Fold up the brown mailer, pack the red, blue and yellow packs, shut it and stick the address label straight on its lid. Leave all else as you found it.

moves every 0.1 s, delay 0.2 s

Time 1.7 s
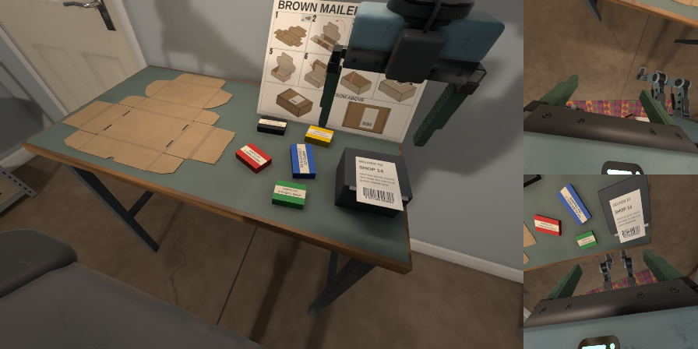C550 R535545307500600500595501467110e593503257 L369548302499600500594501467110e365497226 E520549

hold
R500497500e501505503 L500498500
R500491499e502509507 L500492500e496498500
R499483500e501507509 L500484500e494494500
R499477500501500500500e498502508 L500477500501500500500e494489500
R500473500e496499507 L500473499e496485500
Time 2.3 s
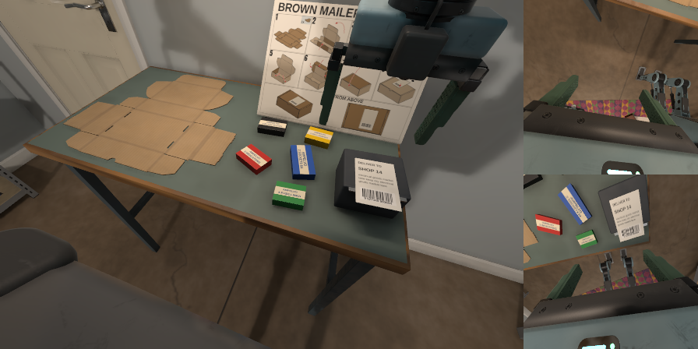C550 R535544308499600501595501467110e593508260 L370548303499600500594501467110e364499226 E520549

R500476500e496495505 L500475499e496485501
R500480500e496492503 L500480500e496485501
R500480500e496491503 L500481500e496485501
R500479500e495491502 L500480500e496484501
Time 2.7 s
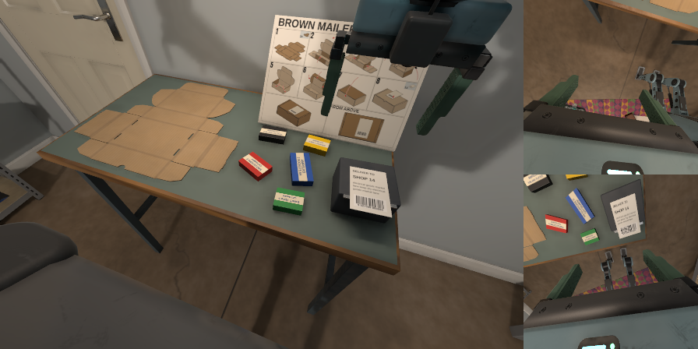C550 R536542310499600501595501467110e593515264 L370546305499600501594501467110e363502229 E520549

R500480500e495490502 L500480500e496484501
R500482500e495492502 L500481500e495485502
R499485500e495494502 L500483501e495485502
R500491501e496495501 L500489501499500500500e495486503
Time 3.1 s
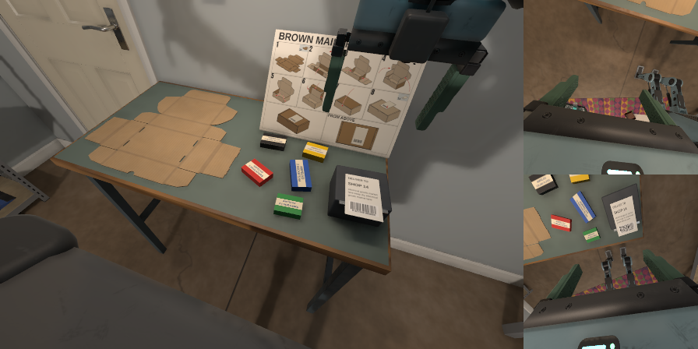C550 R537543313499600501594501467110e592521268 L371547308499600501594501467110e362505232 E520549

R501499501499500500500 L500497501
hold
hold
hold
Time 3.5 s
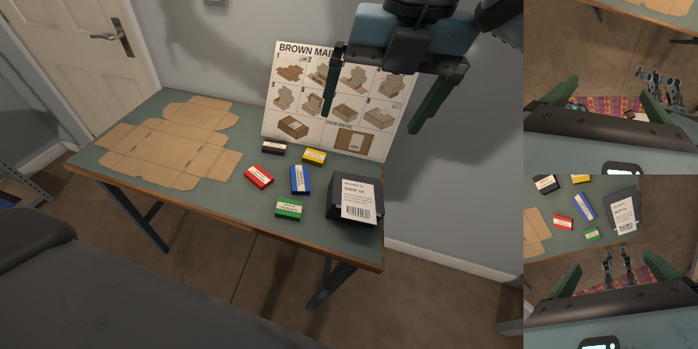C550 R538547315499600500594501467110e591526270 L372550310499600500594501467110e361507235 E520549

L500499499
hold
B500502500
B500504500
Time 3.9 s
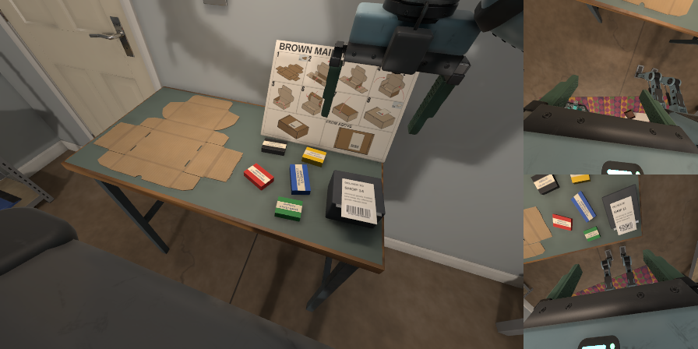C550 R538547315499600500594501467110e591526271 L372550310499600500594501467110e361507235 E520549

B500506500
B501509500
B501512500
B501515500
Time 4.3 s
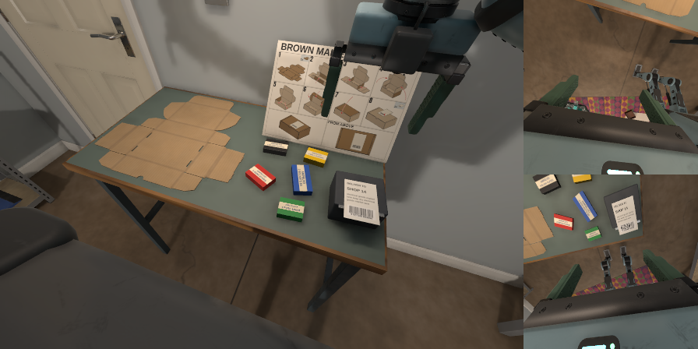C550 R538546315499600500595501467110e591526271 L372550310499600500594501467110e361507235 E520549

B501517500
B501519500
B501522500
B501524500
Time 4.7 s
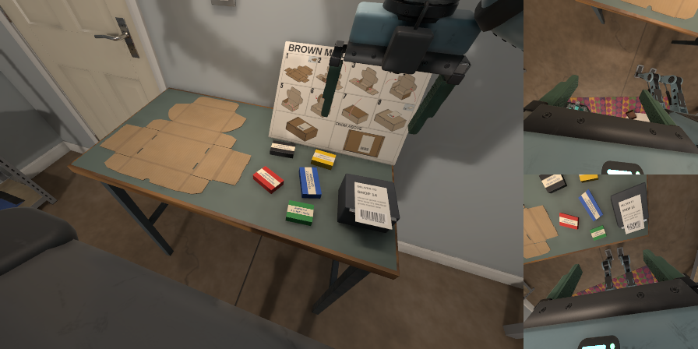C550 R538546315499600500595501467110e591526271 L372550310499600500594501467110e361507235 E520549

B502526500
B502528500
B502529500
B502531500
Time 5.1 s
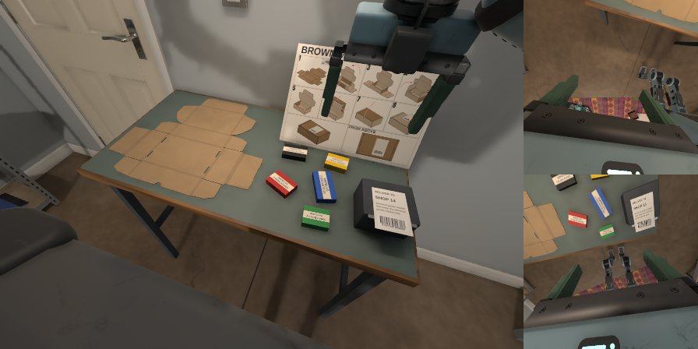C550 R538546315499600500595501467110e591526270 L372550310499600500594501467110e361507235 E520549

B502533500
B502534500
B502536500
B502537500
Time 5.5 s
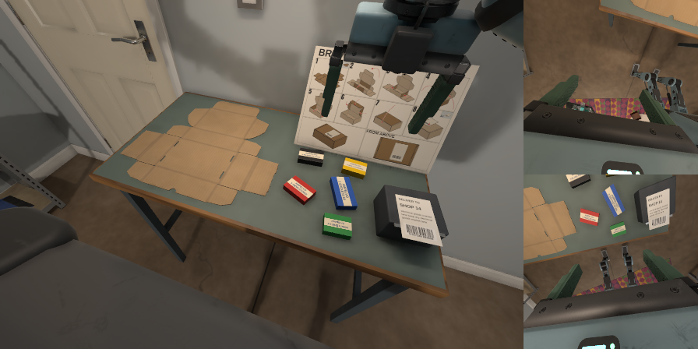C550 R538546315499600500595501467110e591526271 L372550310499600500594501467110e361507235 E520549

B502538500
B502538500
B502539500
B503539500
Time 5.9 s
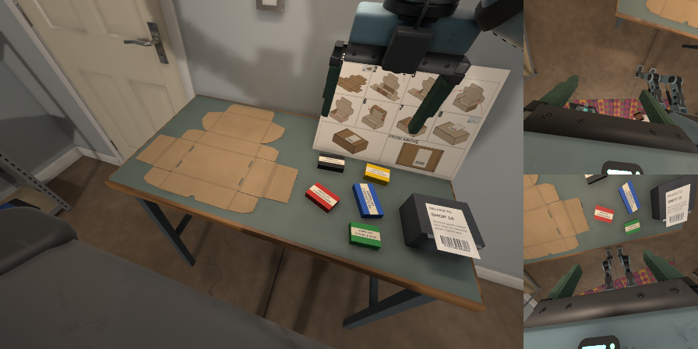C550 R538546315499600500595501467110e591526270 L372550310499600500594501467110e361507235 E520549

B503539500
B502540500
B502540500
B502539500
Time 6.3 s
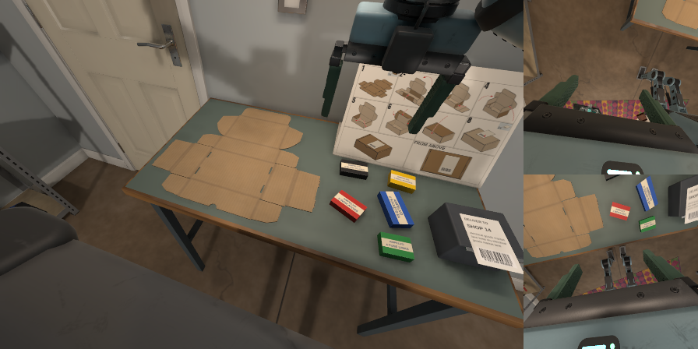C550 R538546315499600500595501467110e591526270 L372550310499600500594501467110e361507235 E520549

B502538500
B502538500
B503537500
B503537500
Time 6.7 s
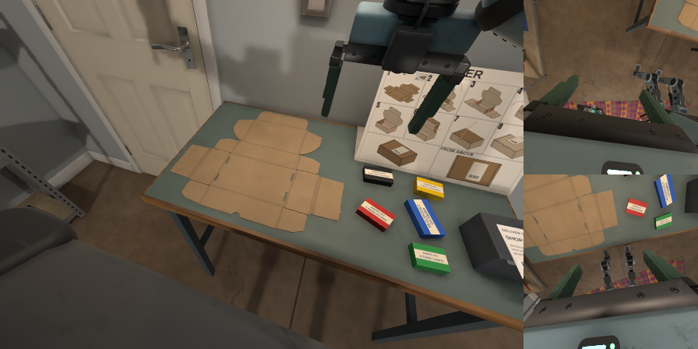C550 R538546315499600500595501467110e591526270 L372550310499600500594501467110e361507235 E520549

B502536500
B502534500
B502532500
B502530500
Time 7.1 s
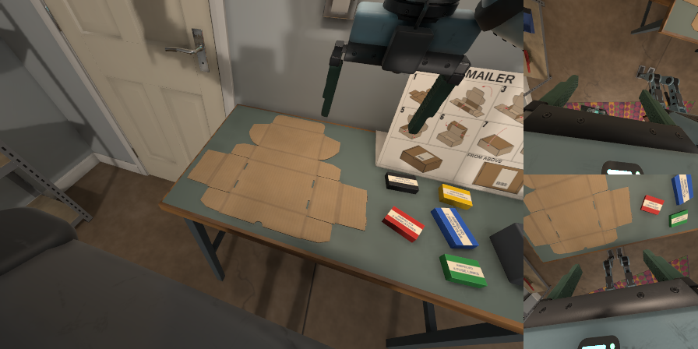C550 R538546315499600500594501467110e592526270 L372550310499600500594501467110e361507235 E520549

B501529500
B501527500
B501526500
B502523501
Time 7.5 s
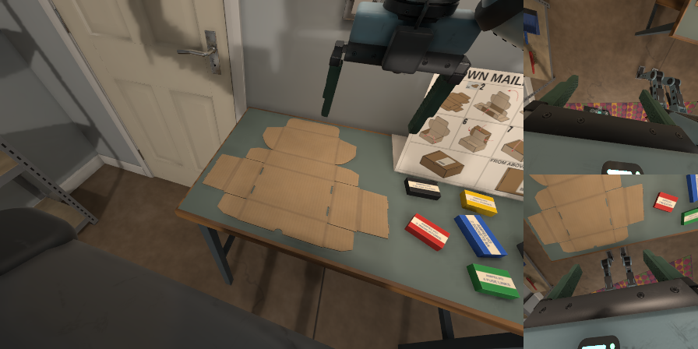C550 R538546315499600500595501467110e591526270 L372550310499600500594501467110e361507235 E520549

B502521500
B501519500
B501516500
B501514500
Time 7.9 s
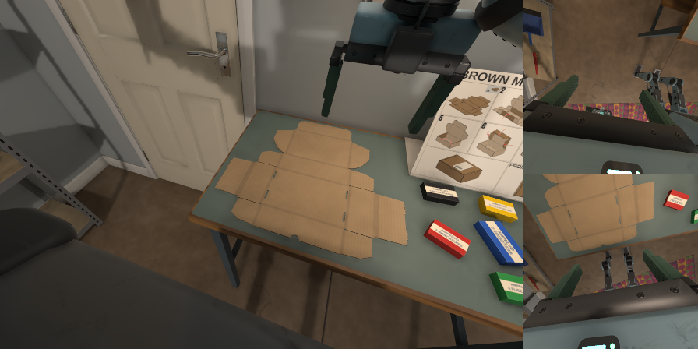C550 R538546315499600500595501467110e591526270 L372550310499600500594501467110e361507235 E520549

B500511500
B500509500
B501506500
B501503500
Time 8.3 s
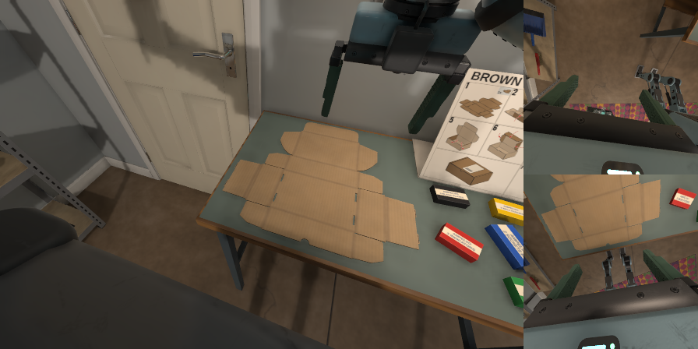C550 R538546315499600500594501467110e592526270 L372550310499600500594501467110e361507235 E520549

hold
hold
hold
hold
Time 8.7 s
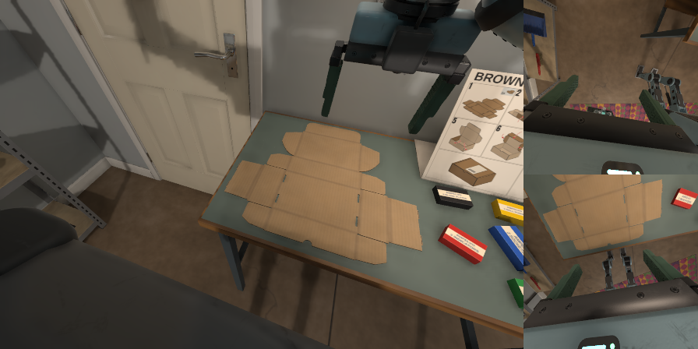C550 R538546315499600500595501467110e591526270 L372550310499600500594501467110e361507235 E520549

hold
hold
hold
E494500
E473498
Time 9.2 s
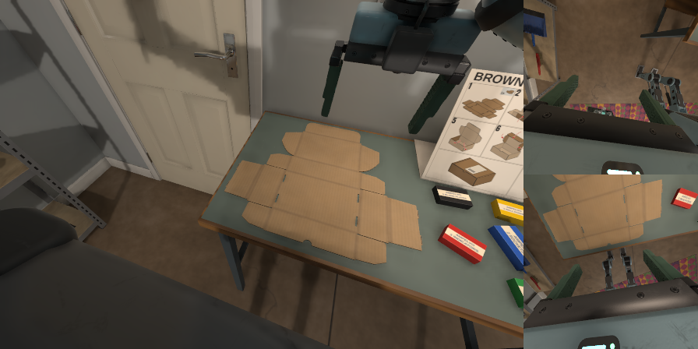C550 R538546315499600500595501467110e591526270 L372550310499600500594501467110e361507235 E520549

E443495
E418493
E410492
E425493
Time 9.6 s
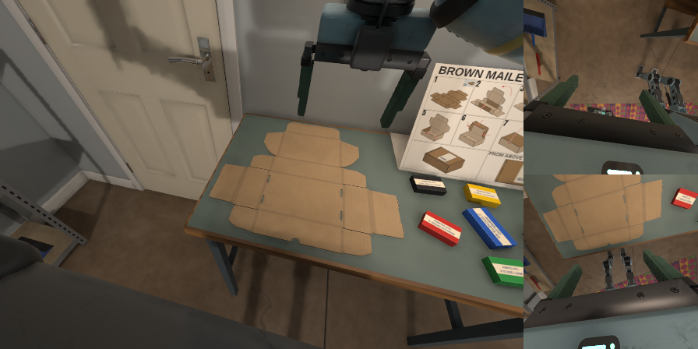C549 R521547321499600500599501486110e582526287 L359550284499600500599501485110e363507209 E509548

hold
hold
hold
hold
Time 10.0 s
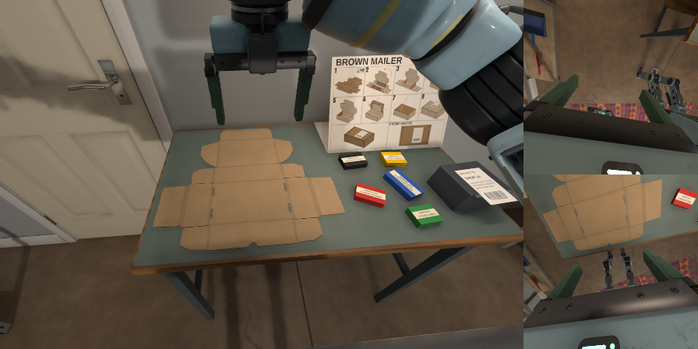C547 R498547323499600500599501511110e565526305 L350551247499600500599501511110e372508174 E494547

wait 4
L500501501
L500503503501500499500
L499506505501500498500
L498508507501500497500e492510505
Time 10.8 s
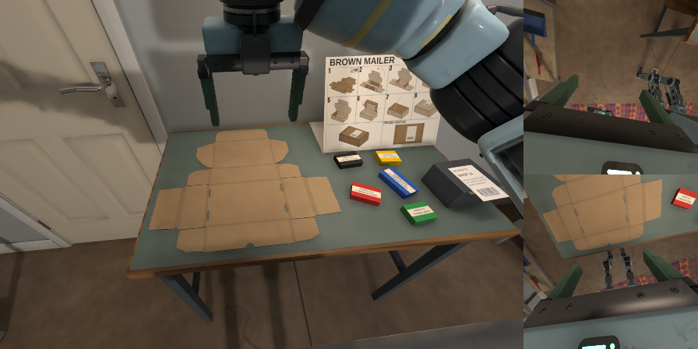C547 R497547323499600500599501512110e564526306 L350551246500600500599500511110e372508174 E494547

L499511510501500496500e489514507
L499513513502501495500e488517509
L499515515502501495500e488518510
L500517518502501495500e488518512
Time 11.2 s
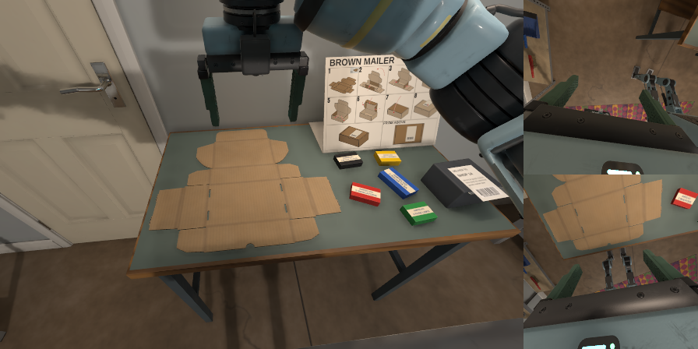C547 R497547323499600500599501512110e564527306 L349556250506600502599494511110e368514177 E494547

L502519521503501494500e487520515
L504521524503501493500e486524518
L506523527502502492500e486525522
L508524531502502492500e486527527
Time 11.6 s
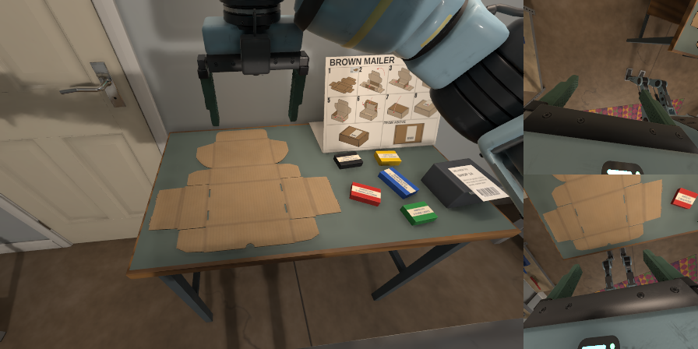C547 R497547323499600500599501512110e564526306 L350564259515599506598485509110e362523183 E494547

L510525534502502492500e488526528
L514525536502503493500e490525530
L518524538501504493500e491527536
L522524540501504493500
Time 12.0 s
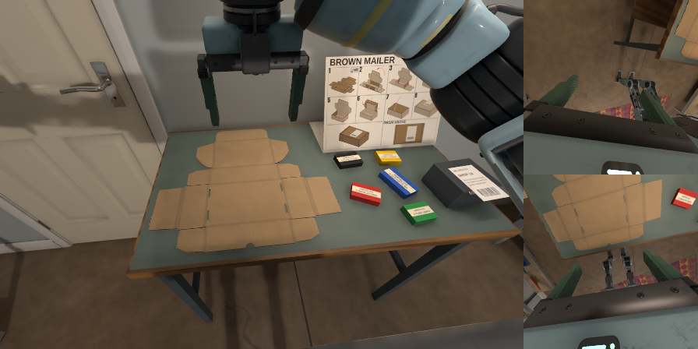C547 R497547323499600500599501512110e564526306 L354575274527596508596473504110e357534196 E494547

L525523542500504493500
L529523543500505494500e499524544
L532522544499504495500e503520545
L535521544498503496500e507518547
